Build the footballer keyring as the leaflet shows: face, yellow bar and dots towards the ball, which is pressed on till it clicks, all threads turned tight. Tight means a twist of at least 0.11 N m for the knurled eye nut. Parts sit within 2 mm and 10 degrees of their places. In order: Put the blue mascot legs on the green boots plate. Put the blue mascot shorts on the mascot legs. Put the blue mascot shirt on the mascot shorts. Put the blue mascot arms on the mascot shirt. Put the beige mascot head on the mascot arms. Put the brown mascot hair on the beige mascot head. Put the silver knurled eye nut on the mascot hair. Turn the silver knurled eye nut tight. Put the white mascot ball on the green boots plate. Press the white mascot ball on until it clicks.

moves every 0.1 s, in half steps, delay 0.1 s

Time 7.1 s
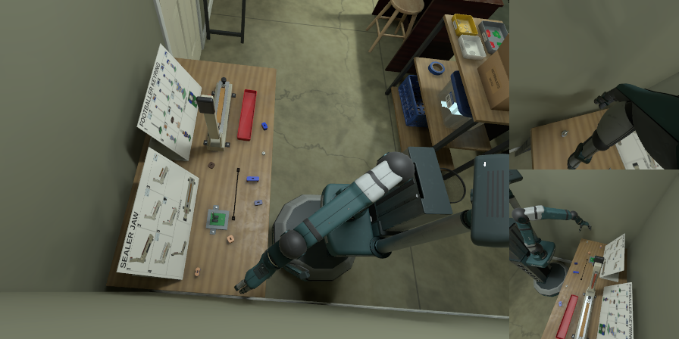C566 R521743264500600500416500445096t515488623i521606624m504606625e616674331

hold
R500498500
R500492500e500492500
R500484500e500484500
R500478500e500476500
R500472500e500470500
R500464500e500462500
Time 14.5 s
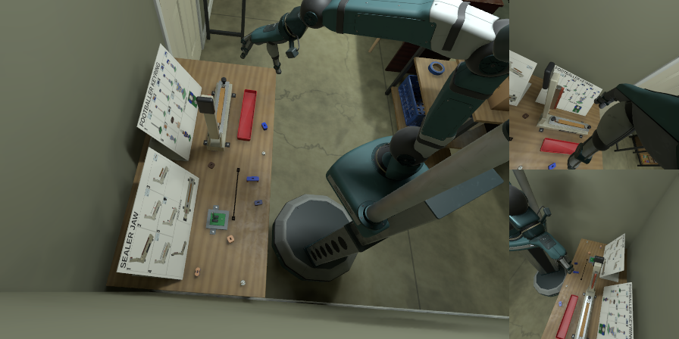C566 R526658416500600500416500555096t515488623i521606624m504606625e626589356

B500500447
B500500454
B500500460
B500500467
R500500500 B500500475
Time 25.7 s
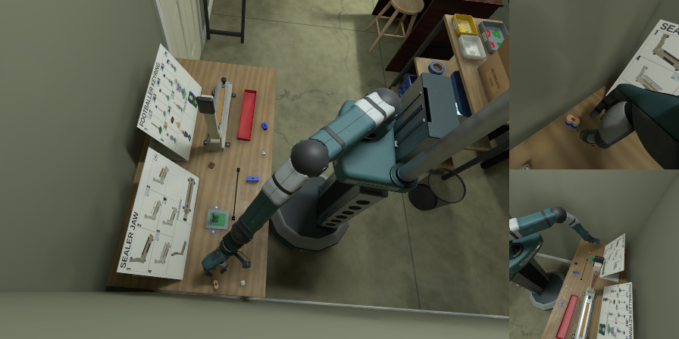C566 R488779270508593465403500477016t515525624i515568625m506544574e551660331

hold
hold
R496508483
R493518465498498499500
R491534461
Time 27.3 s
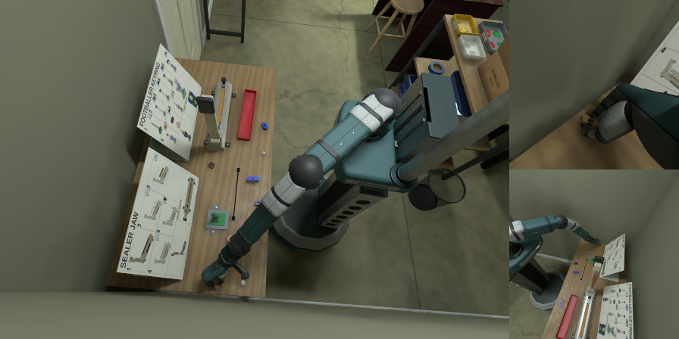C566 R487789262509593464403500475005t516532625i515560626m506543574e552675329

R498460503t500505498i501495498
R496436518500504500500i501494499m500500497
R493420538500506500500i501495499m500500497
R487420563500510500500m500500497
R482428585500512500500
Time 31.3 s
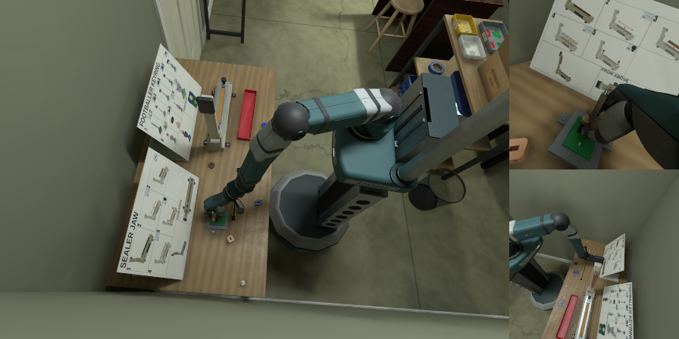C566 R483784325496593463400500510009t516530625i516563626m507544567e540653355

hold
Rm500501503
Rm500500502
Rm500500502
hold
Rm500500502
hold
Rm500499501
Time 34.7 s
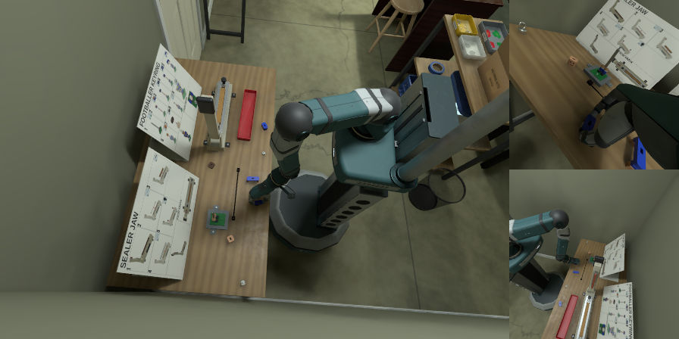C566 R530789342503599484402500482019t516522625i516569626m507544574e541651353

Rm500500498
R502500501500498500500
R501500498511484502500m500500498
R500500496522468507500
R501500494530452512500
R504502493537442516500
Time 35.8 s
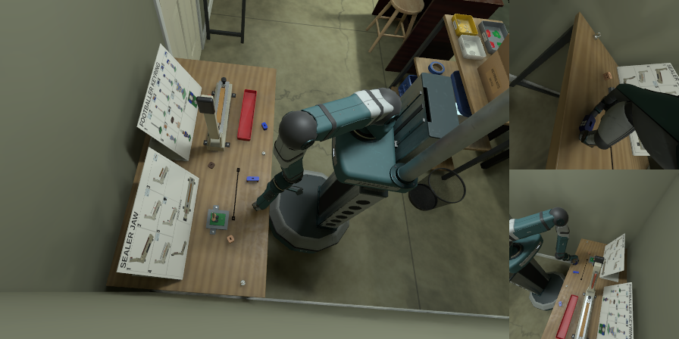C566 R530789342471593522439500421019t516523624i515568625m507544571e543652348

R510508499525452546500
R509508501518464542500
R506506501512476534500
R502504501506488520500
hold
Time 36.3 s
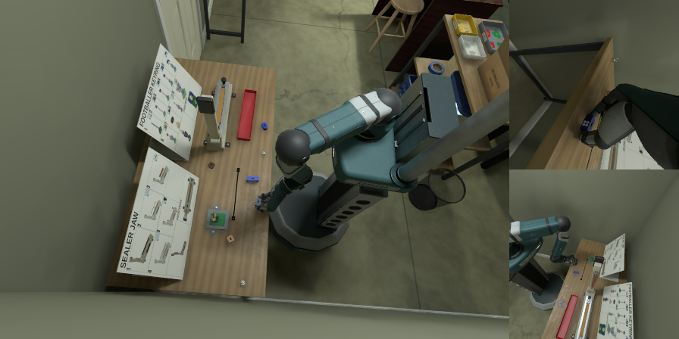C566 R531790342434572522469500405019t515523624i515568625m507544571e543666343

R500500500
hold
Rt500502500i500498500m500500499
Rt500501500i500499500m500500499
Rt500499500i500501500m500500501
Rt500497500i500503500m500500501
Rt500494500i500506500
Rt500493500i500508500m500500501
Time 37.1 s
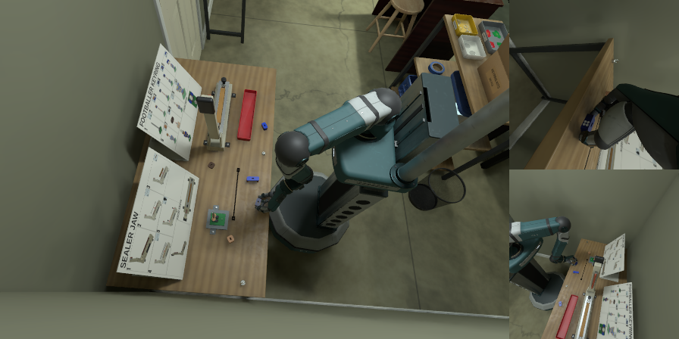C566 R531790342432571521470500405020t515522624i515570625m507544571e543668343

Rt500496500m500500502
hold
Rm499500502
hold
R500500500499502497500
R497498501493510484500
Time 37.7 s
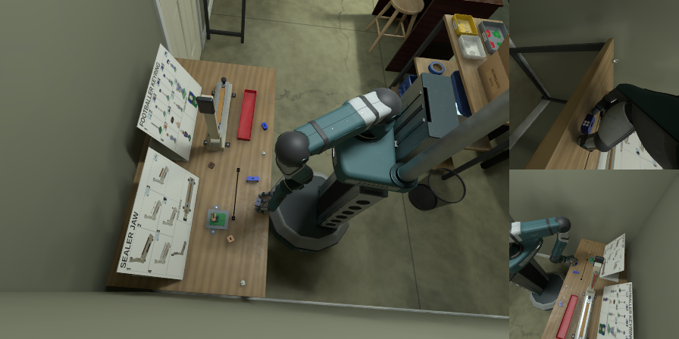C566 R531790342433571521470500405030t515516624i515577626m506543574e543668343

R494494499487522468500
R488492500478540453500
R487492501469558445500
R486492503461572445500
R488494504457578452500
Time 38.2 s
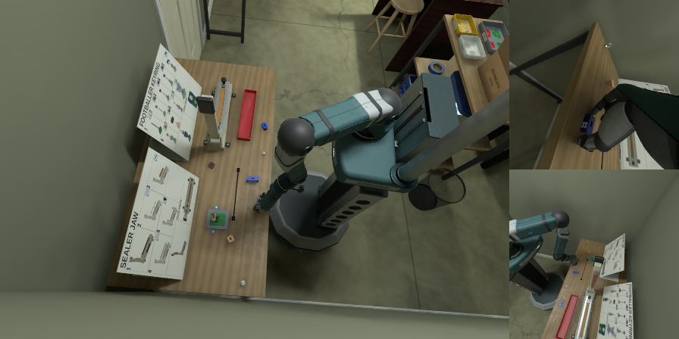C566 R530790342471593521439499421030t514516624i515578626m506544574e543652348

R489496507452582463500
R492498509447584471500
R495500511444584479500
R499502513442582487500
R501504513441572496500
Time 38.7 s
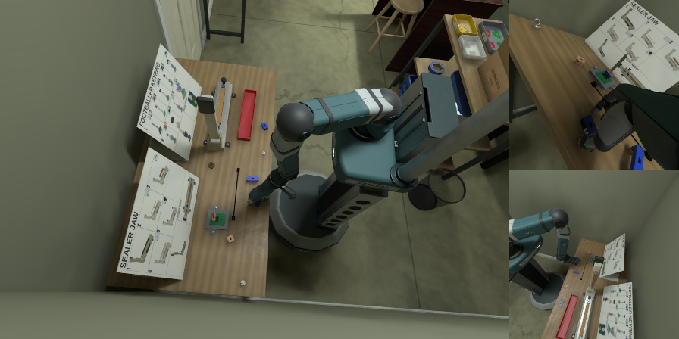C566 R529789342502598481401499486030t515516624i515578626m506544574e540653354

R503504511444562503500
R504504509454544506500
R503504507467528508500t500506500i500494500
R502502504482514505500t500512500i500488500
Rt500512500i500488500
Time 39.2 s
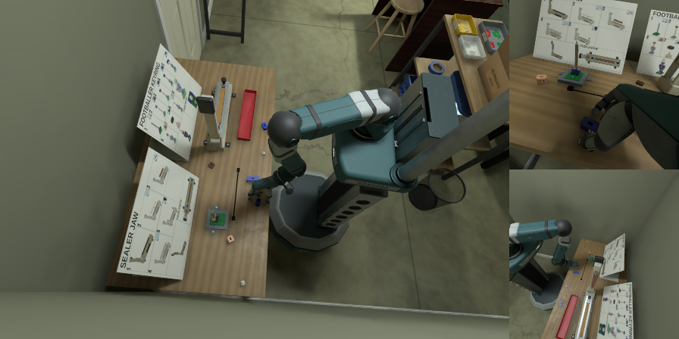C566 R529790343484583446404500529026t515518624i515575626m506544574e537665355

Rt500511500i500487500
Rt500509500i500494500
Rt500504500i500494500
Rt500500499i500497499
Rt500500499i500495499m500500499
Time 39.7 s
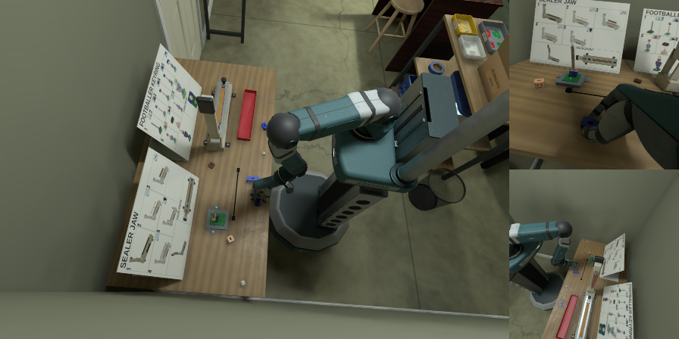C566 R529789343483582445405500530008t515531625i515563626m506543574e537665355

R500500500503498499500m500500498
R498500496518484497500t501504499i501496499m500500497
R496500495533470492500
R496498495538466493500
R496498495532468494500
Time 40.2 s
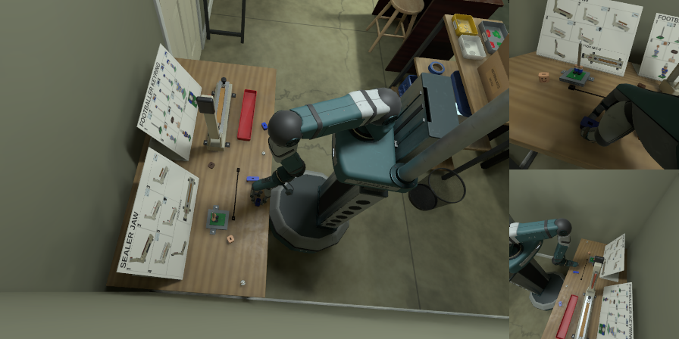C566 R529790343493590458401499516008t516529624i516561626m506544571e538658355

R498500496518480497500
R499500497507492500500
hold
hold
R500480500t499506499i500495499m500500499
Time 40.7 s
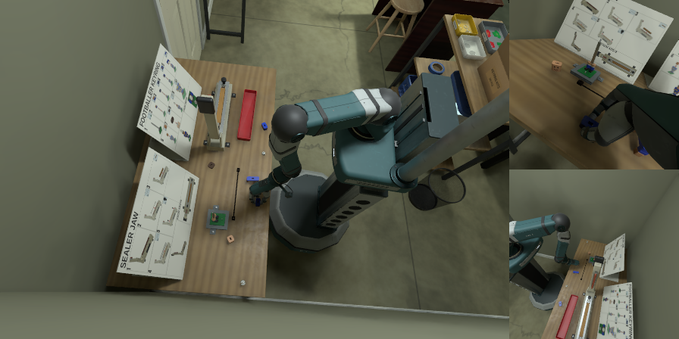C566 R529790343499595468400500504008t516529624i516561626m506544571e539655355

R497454501t499508498i500493498m500500497
R486424496i501493498
R474406488498502499500m500500497
R452402479496504500500t501507499i501493498m500500497
R431408471
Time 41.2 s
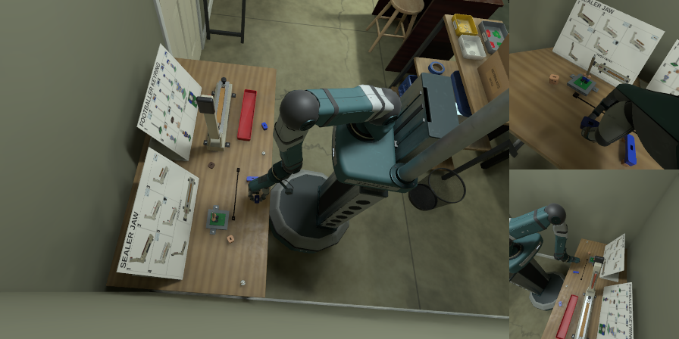C566 R526775342498595468400500504007t514530624i516561626m506544568e544639357

R414422465497504501500m500500497
R402438460496504500500
R395456457
R392470458497502501500
R399484462497502501500
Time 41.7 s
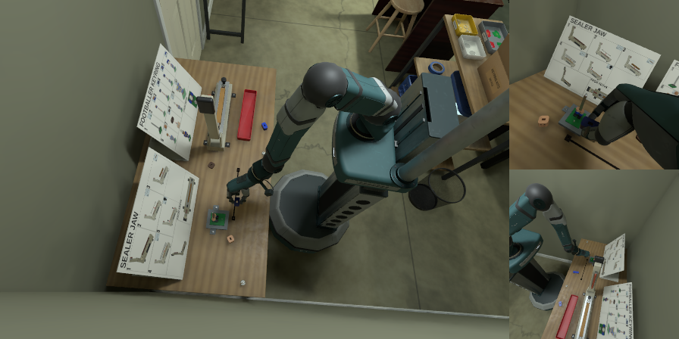C566 R500756331498593464400500508008t515530625i515561626m506544565e553624360

R415498470497502501500
R440510479
R462516488
R482512496
hold
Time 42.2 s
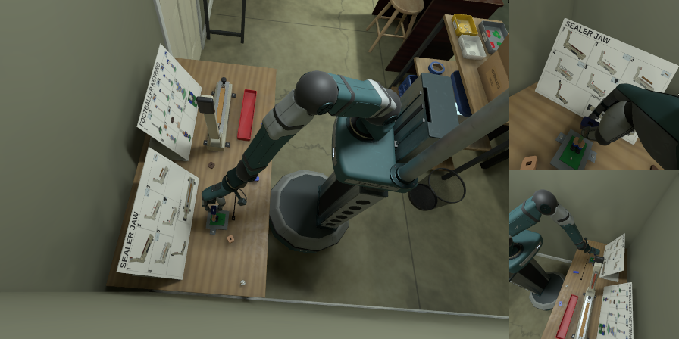C566 R483757325497593463400501509008t515530625i515561626m506544565e549629358

hold
hold
R500508500497502501500
R501516498
R503520499497502501500
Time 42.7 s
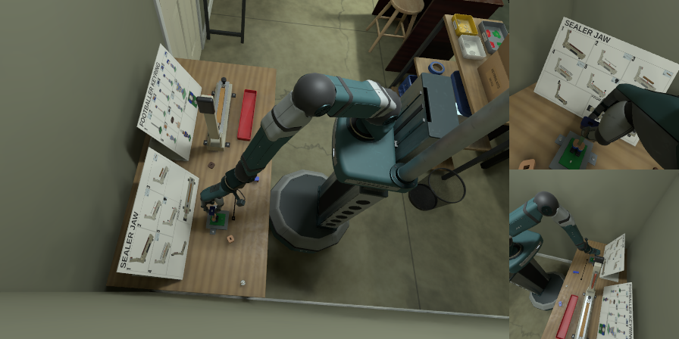C566 R483758324496593462400500510008t515530625i515561626m506544565e548631358

R502520501
R499522502
R500528500
R500540500
R502554501
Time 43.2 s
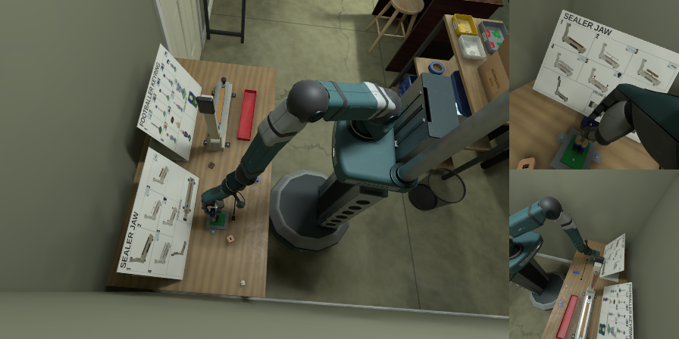C566 R483764324496592462401500510008t515530625i515561626m506544565e546635357

R499558502
R499556502
R499542502
R502528501500500500500t502505499i501495499
R502514501t500502500i500498500
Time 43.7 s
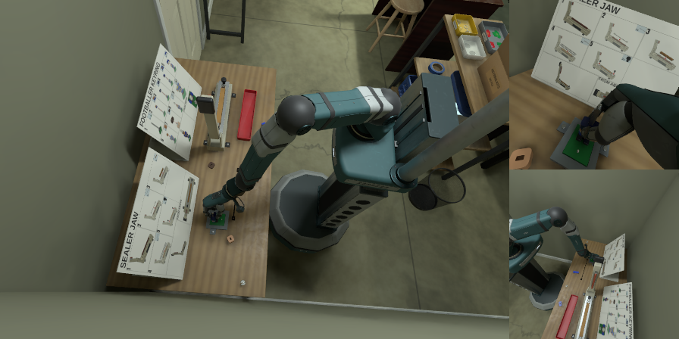C566 R483778324496592462401500510008t515530625i515561626m506544565e541647355

Rt500499500i500501500
Rt499497500i499503500
Rt500495500i500505500
Rt500491499i500511499m500500504
Rt500495499i500509499m500500505
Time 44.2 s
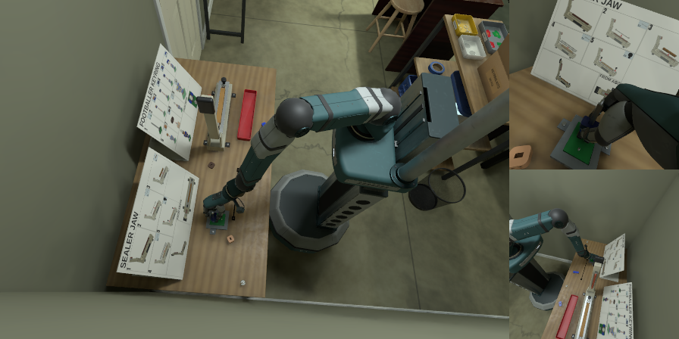C566 R483779324496592462401500510014t515526625i515565626m506544565e541649355

Rt500497500i499505500m500500504
Rm500500506
Ri500499500
Rt500501500m500499503
Rm500500502
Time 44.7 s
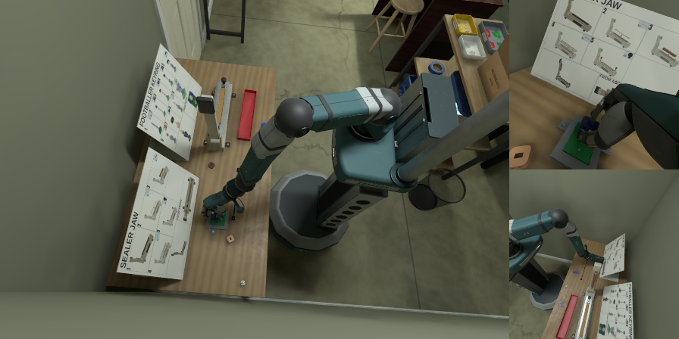C566 R483779324496592462401500510020t515522625i515571625m506543573e541649355

hold
hold
R503486514502500501500t500494500i500506500
R508474533504500500500
R517470563508502503500
R526474590511502505500
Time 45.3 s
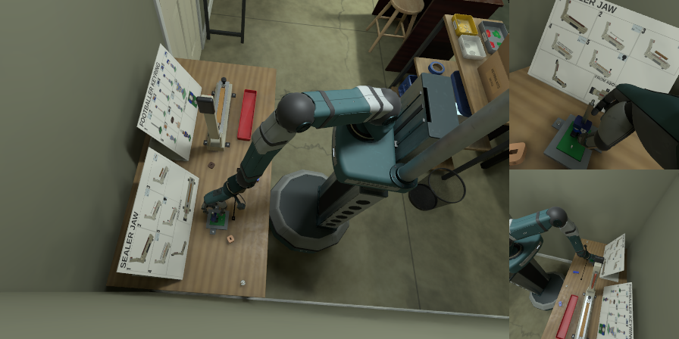C566 R484776329495593464401499511027t515518625i515576625m506543574e541646357

R532480607516502505500
R536486612518500504500
R539492614519500503500
R544494615522498502500
R546498614525498502500
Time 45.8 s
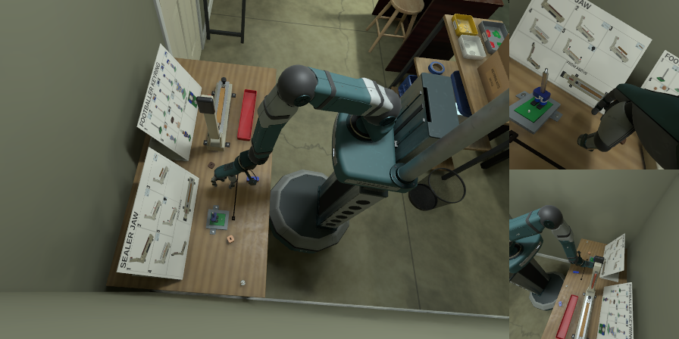C566 R495772361491598480401493510029t515516625i515577625m506543574e541636374

R549498614525496502500
R553500611525496502500
R557502609526498500500
R561504607527498498500
R563506606525498497500
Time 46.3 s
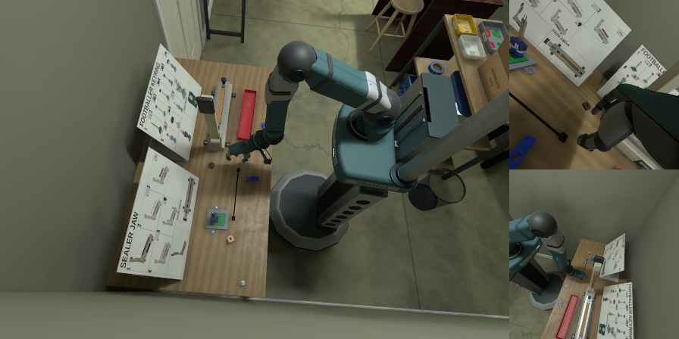C566 R509772390490599503401490505029t515516625i515577625m506543574e542634391

R566508605527500495500
R570510603525502494500
R572510600523504493500
R575512599523506493500
R578514598521510492500
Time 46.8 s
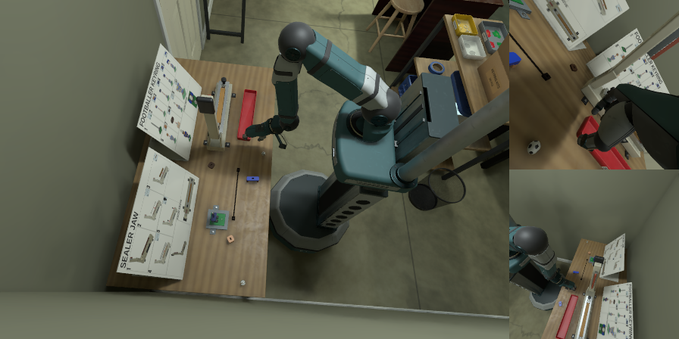C566 R526774414495597523400493505029t515516625i515577625m506543574e544636406

R578514598520512491500
R577516596515516491500
R572516592513518491500
R562514582509520494500
R551512570507520497500
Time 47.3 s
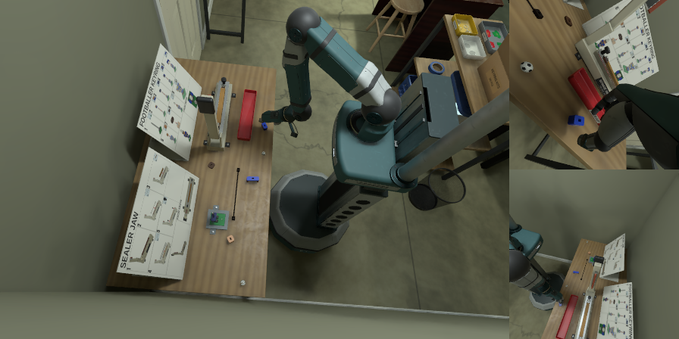C566 R545777438506593536402499517029t515516625i515577625m506543574e552641429

R537510554504516498500
R525506539501512498500
R514502523500508500500
hold
hold
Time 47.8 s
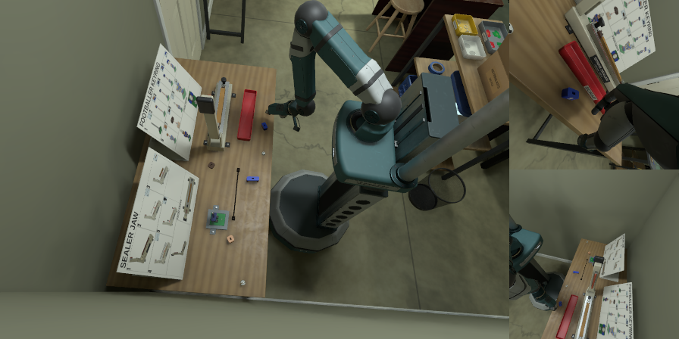C566 R553779448511592537404500529029t515516625i515577625m506543574e559644440

hold
R490498496493510507500
R480496490483520515500
R474498486473534523500
R472500485466544531500
R475504484463552533500
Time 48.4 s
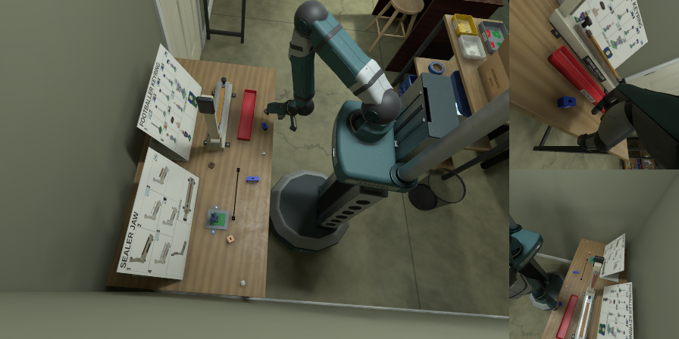C566 R549779446506597525410494542029t515516625i515577625m506543574e558643438

R477508483462552535500
R479516484462554535500
R482522487463552533500
R489526488465548530500
R494530491471540524500t501507500i500494500
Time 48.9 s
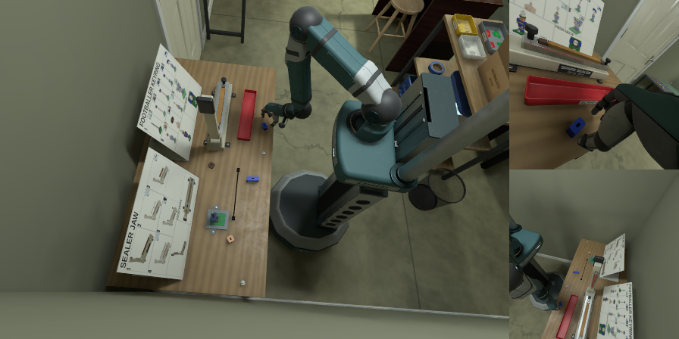C566 R542783441476597492447494584029t515516625i515577625m506543574e555650438

R496528495482526517500i500489500
R499522497491514511500
R501514498495506504500t500505500i500495500
Rt500501500i500499500
R499500502500500500500t500503499i500498499m500500499
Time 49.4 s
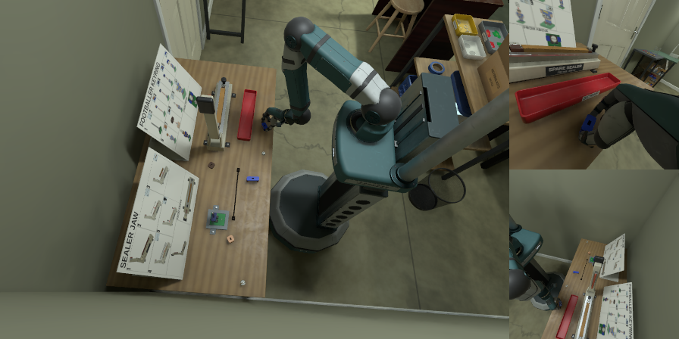C566 R541788439464592485463500593019t516522625i515569626m506543574e553657439

Rm500500498
Rt499504499i500496499m500500497
Rt500503500
R500500500504492493500
R496500500510476480500
R494500499516460470500
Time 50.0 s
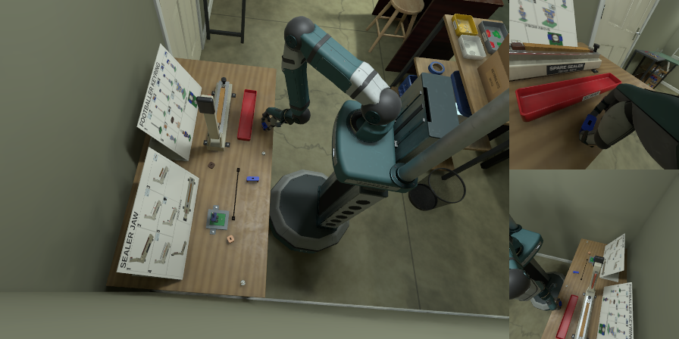C566 R541788439470594486456500590019t516522625i515568625m506543571e553655438

R492500497525446464500
R492500495530436464500
R493502493533434466500
R495502492537432471500
R496504491541432476500
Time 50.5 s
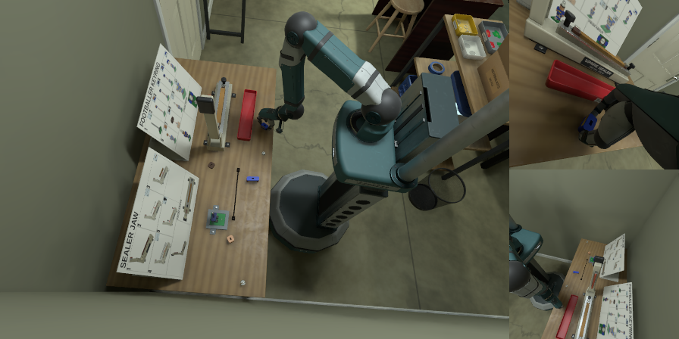C566 R540788439502600503418499557019t516522625i515568625m506543571e552649435

R497506489544434483500
R500506488548436488500
R502508489553440491500
R504510490556444497500
R505510492553454502500
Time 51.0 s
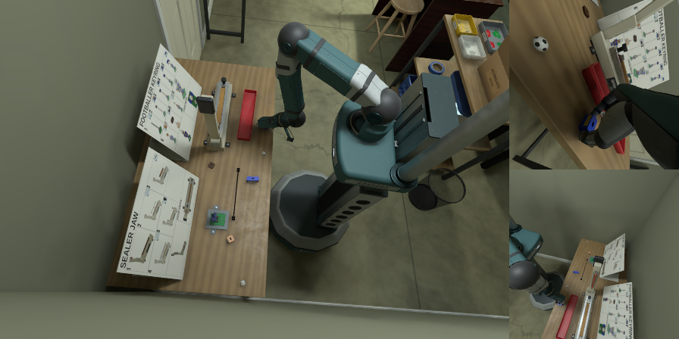C566 R540789439500588548400500502019t515522625i515568625m506543571e548655431

R505508492545468504500
R503506495530480505500
hold
hold
hold
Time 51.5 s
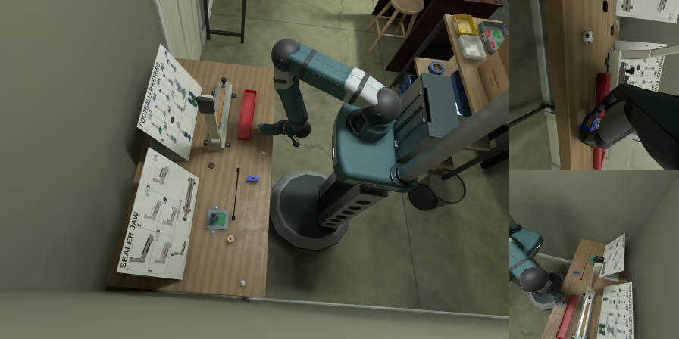C566 R540790438486571569402500480019t515522625i515568625m506543571e544669429

Rt500502500i500499500
Rt501500500i500499500
Rt500498500i500502500
Rt500496500i500504500
Rt500493500i500508500m500500501
Rt500495500i500507500m500500502
hold
Rm500500502
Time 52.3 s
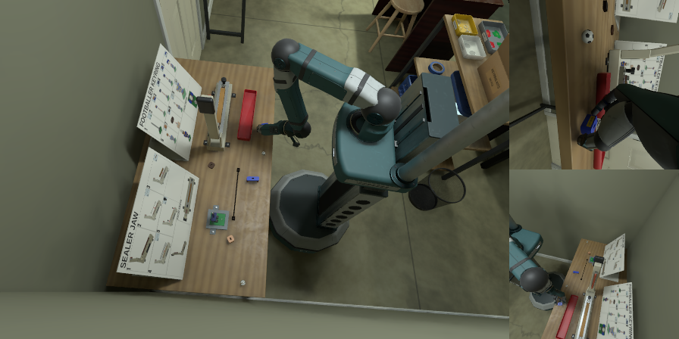C566 R540790438486571569402500480029t515516625i515576625m506543572e544669429

hold
Rt500501500
R499498502491506499500t500501500
R498496503476516497500
R497494508457532497500
R495492511440550498500
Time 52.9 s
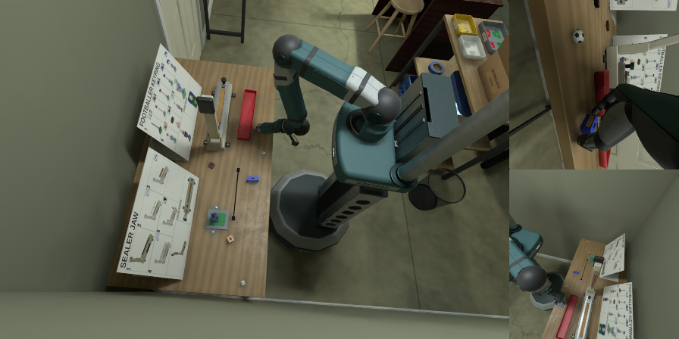C566 R540790438492579561401499488029t515516625i515577625m506543574e545665430

R494492513433566505500
R497492512433576512500
R501494513441582519500
R503498511447584528500
R505500510453584537500
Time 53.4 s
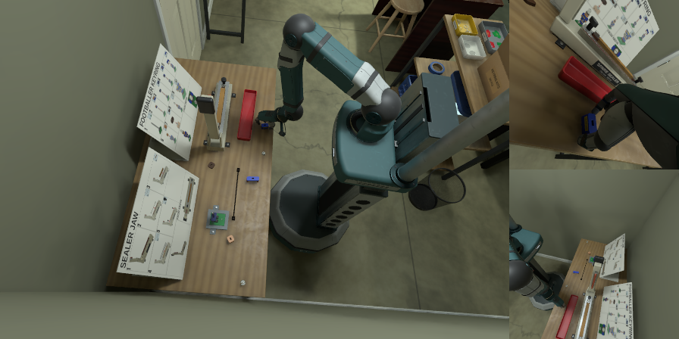C566 R540789439503600507415499552029t515517625i515577625m506543574e551650433

R509502508459584543500
R511502505465578549500
R512504503471568553500
R511506502479554548500
R509506501487536539500
